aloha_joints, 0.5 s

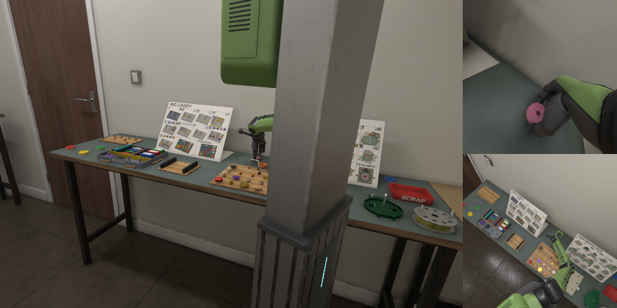R joints 4 34 66 -56 69, 426 -532 15, 0 0 -100, 38 -92 0, 42, tips 15 16 125, 24 73 126, 6 73 126, -10 40 65. Torso joints 845. Base. Camera -307 497 455, 63 -71 -32, -74 -67 3
[0.067, 0.600, 1.154, -0.981, 1.213, 0.44, 0.015, 0.016, 0.125, 0.024, 0.073, 0.126, 0.006, 0.073, 0.126, -0.010, 0.040, 0.065, 0.845, 0.000, 0.000, 0.000]

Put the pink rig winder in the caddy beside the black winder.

[0.042, 0.617, 1.248, -1.077, 1.254, 0.26, 0.016, 0.035, 0.121, 0.023, 0.063, 0.123, 0.006, 0.065, 0.122, -0.010, 0.041, 0.060, 0.845, 0.000, 0.000, 0.000]
